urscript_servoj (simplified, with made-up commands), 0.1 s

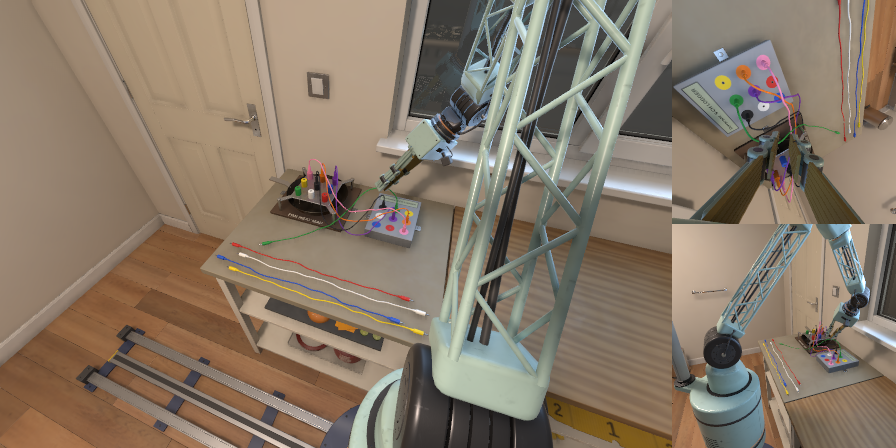R joints 50 35 115 50 47 -93, 599 -382 995, 38 41 -83, -12 91 40, 21. Torso joints 128. Base. Camera 49 166 1560, 60 -38 -71, -54 -84 0
servoj([0.8705, 0.6131, 2.0122, 0.8745, 0.8156, -1.6195])
rq_move(225)
set_torso([0.128])
set_base([0.000, 0.000, 0.0000])

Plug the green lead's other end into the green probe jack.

servoj([0.8062, 0.6036, 2.0243, 0.8740, 0.8370, -1.2759])
set_base([0.000, 0.000, 0.0002])
